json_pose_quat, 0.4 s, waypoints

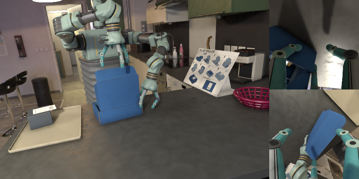R 598 -124 305, 0 1 -100, -99 11 0, 132, tips 0 -75 146, 64 37 147, -64 37 147. L 583 20 45, -2 -34 -94, 46 83 -31, 77, tips 0 46 146, 41 -24 146, -41 -23 147. Base. Camera 1443 -476 451, -85 43 -30, 48 87 -9
{"right": {"position": [0.598, -0.124, 0.305], "rotation": [0.002, -0.667, 0.745, 0.005], "gripper": 0.132, "thumb": [0.000, -0.075, 0.146], "index": [0.064, 0.037, 0.147], "middle": [-0.064, 0.037, 0.147]}, "left": {"position": [0.583, 0.020, 0.045], "rotation": [0.030, 0.236, 0.956, -0.171], "gripper": 0.077, "thumb": [0.000, 0.046, 0.146], "index": [0.041, -0.024, 0.146], "middle": [-0.041, -0.023, 0.147]}, "base": [0.000, 0.000, 0.000]}

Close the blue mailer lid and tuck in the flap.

{"right": {"position": [0.631, -0.108, 0.278], "rotation": [0.000, -0.668, 0.744, -0.002], "gripper": 0.133, "middle": [-0.065, 0.037, 0.147]}, "left": {"index": [0.041, -0.023, 0.146], "middle": [-0.040, -0.023, 0.147]}}
